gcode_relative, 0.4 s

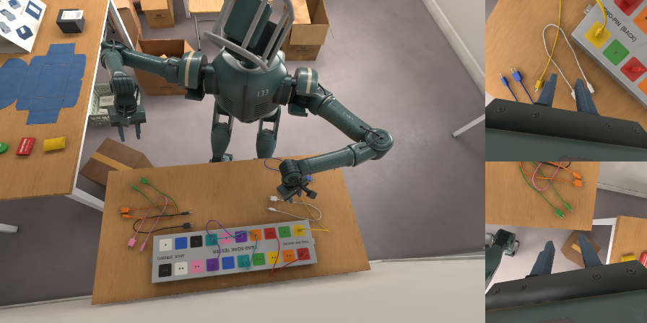R 317 -400 262, 36 -13 -92, 51 -80 31, 42. L 409 251 137, 11 31 -94, 69 -71 -15, 32. Base. Camera 697 48 1045, -41 -2 -91, -15 99 4

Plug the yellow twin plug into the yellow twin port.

T2 G91 G1 X-43.2 Y18.6 Z-9.8 A-11.4 B11.5 C-5.4 S31.8
